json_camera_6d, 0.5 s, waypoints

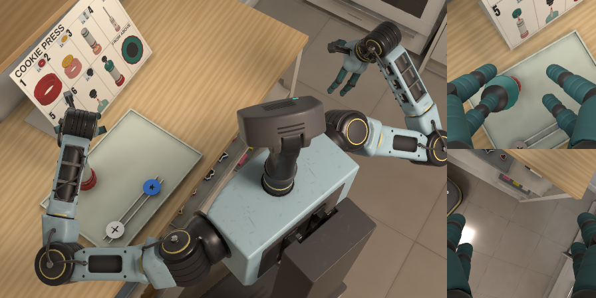R 314 -220 1649, -29 18 94, 10 -97 22, 112, tips 19 -66 131, 19 66 131, -19 66 131, -19 -66 131. L -367 -47 1560, -22 4 97, 91 -34 22, 50, tips 19 33 131, 19 -33 131, -19 -34 130, -19 32 131. Base. Camera 1584, 1 -49 -87
{"right": {"position": [0.314, -0.220, 1.649], "rotation": [-0.951, -0.161, -0.264, 0.105, -0.971, 0.217], "gripper": 0.112, "thumb": [0.019, -0.066, 0.131], "index": [0.019, 0.066, 0.131], "middle": [-0.019, 0.066, 0.131], "ring": [-0.019, -0.066, 0.131]}, "left": {"position": [-0.367, -0.047, 1.560], "rotation": [-0.341, -0.939, -0.042, 0.914, -0.341, 0.220], "gripper": 0.050, "thumb": [0.019, 0.033, 0.131], "index": [0.019, -0.033, 0.131], "middle": [-0.019, -0.034, 0.130], "ring": [-0.019, 0.032, 0.131]}, "base": [0.000, 0.000, 0.000]}

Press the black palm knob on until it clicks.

{"right": {"position": [0.313, -0.220, 1.649], "rotation": [-0.951, -0.161, -0.264, 0.104, -0.971, 0.216], "gripper": 0.112, "thumb": [0.019, -0.066, 0.131], "index": [0.019, 0.066, 0.131], "middle": [-0.019, 0.066, 0.131], "ring": [-0.019, -0.066, 0.131]}, "left": {"position": [-0.368, -0.041, 1.570], "rotation": [-0.341, -0.939, -0.039, 0.917, -0.341, 0.206], "gripper": 0.050, "thumb": [0.019, 0.033, 0.132], "index": [0.019, -0.033, 0.132], "middle": [-0.019, -0.032, 0.132], "ring": [-0.019, 0.033, 0.131]}, "base": [0.000, 0.000, 0.000]}
